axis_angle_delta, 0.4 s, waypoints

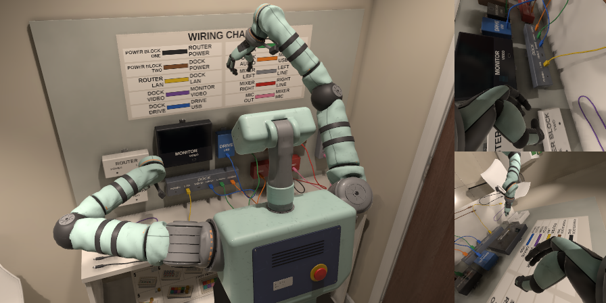R 525 -80 620, 45 -30 -84, 28 94 -19, 31, tips 13 17 105, 17 61 105, 4 61 105. L 544 266 218, 43 44 -79, -71 70 0, 11, tips 15 -23 91, 15 -56 92, 6 -37 62. Base. Camera -511 346 921, 82 -30 -48, -34 -94 1

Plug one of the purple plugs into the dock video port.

right position: 0.0 0.0 0.0; rotation: 0.90 -0.44 0.02 0.1; thumb: 0.0 -0.1 -0.1; index: 0.0 0.0 0.0
left position: 0.0 0.0 0.0; rotation: 0.45 0.05 -0.89 0.1; gripper: 3.8; thumb: -0.1 2.3 1.3; index: -0.2 -2.5 1.3; middle: 0.0 0.0 0.0
